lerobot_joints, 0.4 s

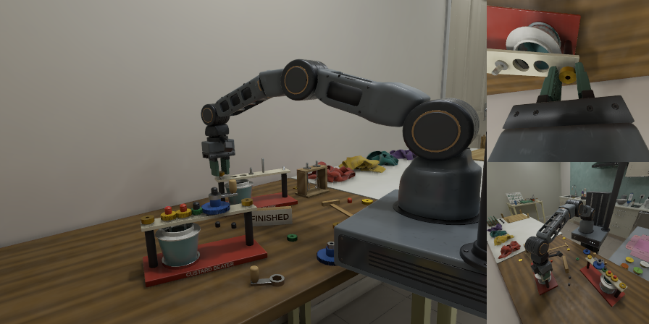R joints -5 62 48 0 71 -164, 680 50 141, 0 0 -100, 20 98 0, 27. Torso joints 575. Base. Camera -107 691 365, 71 -68 -19, -70 -71 -6
{"j1.pos": -4.7, "j2.pos": 61.8, "j3.pos": 47.5, "j4.pos": -0.2, "j5.pos": 70.8, "j6.pos": -164.0, "grip.pos": 28, "t1.pos": 575.3, "forward.pos": 0.0, "left.pos": 0.0, "turn_left.pos": 0.0}

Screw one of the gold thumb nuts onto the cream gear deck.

{"j1.pos": -4.6, "j2.pos": 61.8, "j3.pos": 47.8, "j4.pos": -0.2, "j5.pos": 70.5, "j6.pos": -164.1, "grip.pos": 18, "t1.pos": 575.4, "forward.pos": 0.0, "left.pos": 0.0, "turn_left.pos": 0.0}
